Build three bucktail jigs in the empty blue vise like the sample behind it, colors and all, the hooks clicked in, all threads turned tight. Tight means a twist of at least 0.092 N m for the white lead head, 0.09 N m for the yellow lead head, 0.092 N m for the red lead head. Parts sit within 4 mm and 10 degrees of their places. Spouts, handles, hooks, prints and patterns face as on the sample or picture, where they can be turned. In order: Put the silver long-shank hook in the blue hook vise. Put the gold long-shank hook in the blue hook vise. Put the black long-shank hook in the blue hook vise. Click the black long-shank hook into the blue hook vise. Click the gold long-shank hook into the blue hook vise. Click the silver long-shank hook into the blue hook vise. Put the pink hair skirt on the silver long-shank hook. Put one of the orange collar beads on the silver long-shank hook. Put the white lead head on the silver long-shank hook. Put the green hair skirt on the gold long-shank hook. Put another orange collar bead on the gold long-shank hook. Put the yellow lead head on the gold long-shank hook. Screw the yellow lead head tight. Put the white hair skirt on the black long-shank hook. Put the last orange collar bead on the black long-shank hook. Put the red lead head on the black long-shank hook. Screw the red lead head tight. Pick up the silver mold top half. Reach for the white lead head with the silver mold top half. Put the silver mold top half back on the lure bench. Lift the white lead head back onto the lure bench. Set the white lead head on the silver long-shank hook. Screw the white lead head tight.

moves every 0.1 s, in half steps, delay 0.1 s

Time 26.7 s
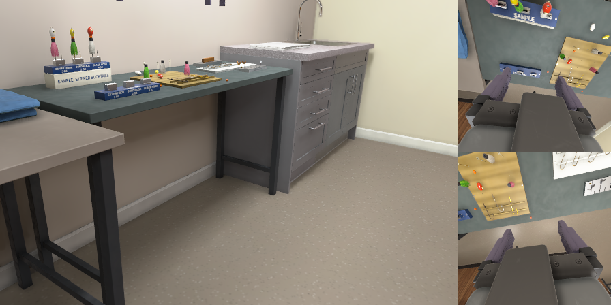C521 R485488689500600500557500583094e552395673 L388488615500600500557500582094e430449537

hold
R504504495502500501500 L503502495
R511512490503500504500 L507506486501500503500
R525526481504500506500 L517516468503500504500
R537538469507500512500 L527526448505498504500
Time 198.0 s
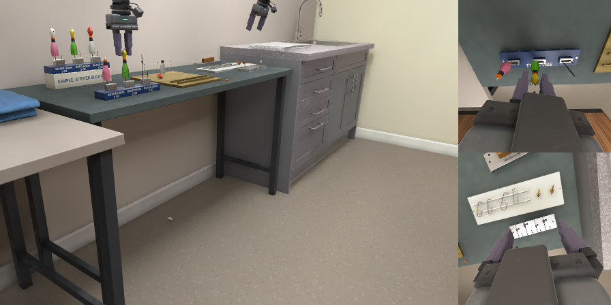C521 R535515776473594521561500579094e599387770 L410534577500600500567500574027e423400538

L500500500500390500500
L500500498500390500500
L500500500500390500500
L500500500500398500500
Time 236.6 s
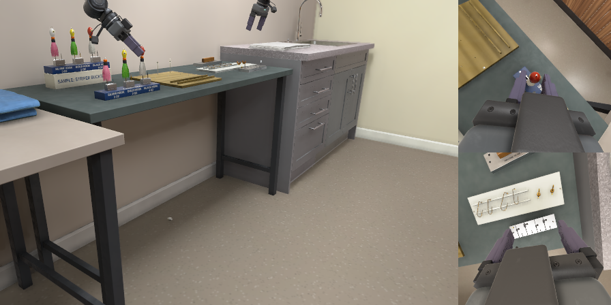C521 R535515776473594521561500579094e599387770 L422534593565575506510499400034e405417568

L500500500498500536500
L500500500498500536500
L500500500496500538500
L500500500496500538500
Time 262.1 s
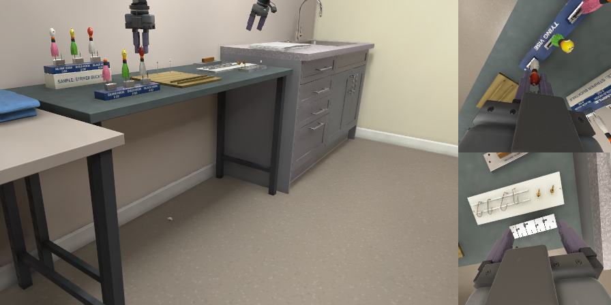C521 R535515776473594521561500579094e599387770 L421533594500600501400500509020e413402548

hold
L500500500500508500500
L500500500500520500500
L500500500500522500500
L500500500500512500500
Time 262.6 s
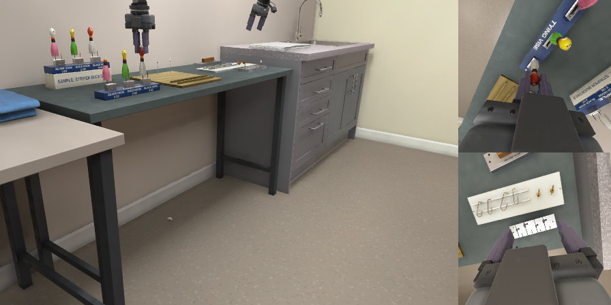C521 R535515776473594521561500579094e599387770 L421533594500600501402500517020e413402548

hold
hold
L500500500500502500500
L500500500500502500514
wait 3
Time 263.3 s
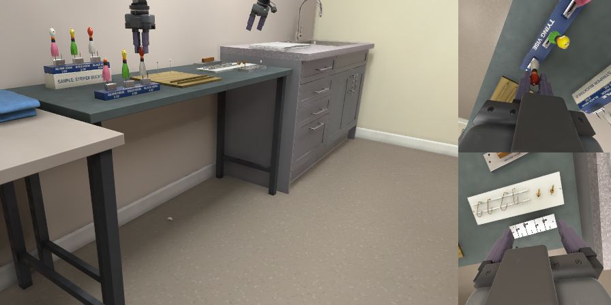C521 R535515776473594521561500579094e599387770 L421533594500600501402500520020e413402548

hold
hold
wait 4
L500502500
hold
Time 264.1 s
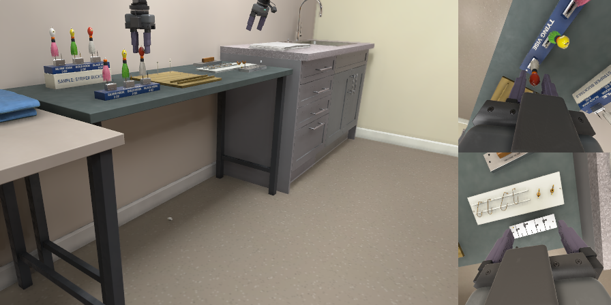C521 R535515776473594521561500579094e599387770 L421533594500600501402500521034e413402548

hold
hold
L500488500
L500476500
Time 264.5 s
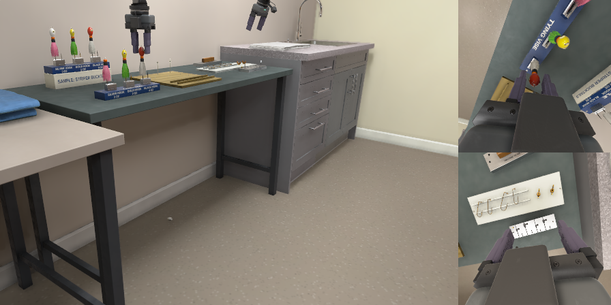C521 R535515776473594521561500579094e599387770 L422533594500600500402500521034e413402548

L500460500
L500448500
L500442500
L500444500
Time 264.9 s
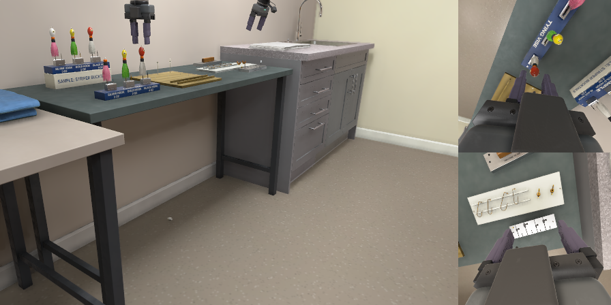C521 R535515776473594521561500579094e599387770 L422523594500600501402500521034e415397544

L500456500
L500470500
L500486500
L500496500
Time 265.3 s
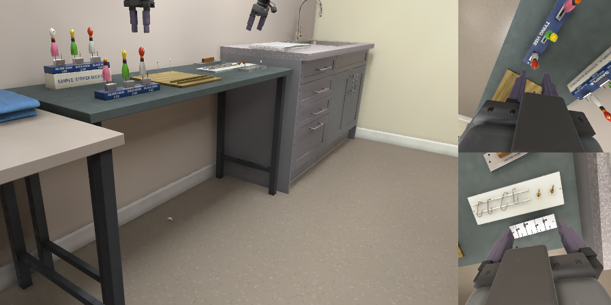C521 R535515776473594521561500579094e599387770 L422515594500600501402500521034e418391540

hold
hold
B498500500
B491500500
B482499500
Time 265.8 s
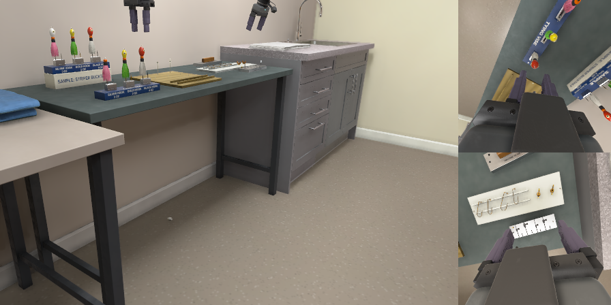C521 R536515775473594521561500579094e599387770 L422514593500600501402500521034e418390540

B472499500
B463498501
B456498501
B449497501
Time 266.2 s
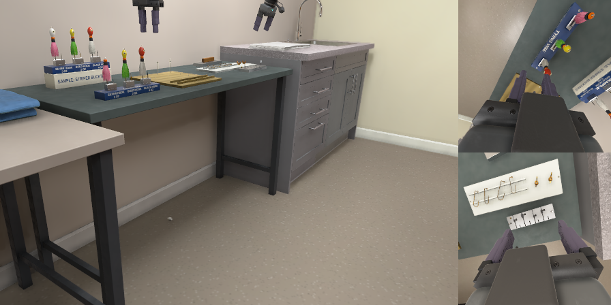C521 R547515768473594521561500579094e608387764 L433515585500600500402500521034e428390533

B443497501
B438497501
B435497501
B433497501
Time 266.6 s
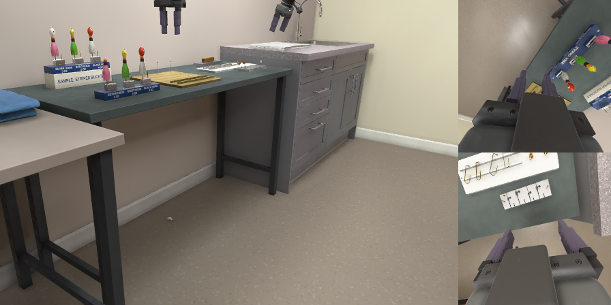C521 R568515753473594520561500580094e628387750 L455515570500600500402500520034e448390519

B432497501
B433496500
B435496500
B438497501
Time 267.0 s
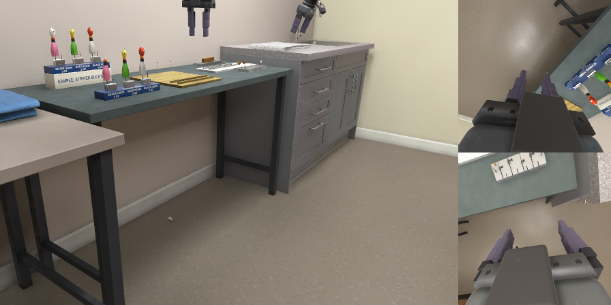C521 R592515736473594520560500580094e652387733 L480515553500600500402500520034e473390502

B443497501
B449498501
B455498501
B462498501
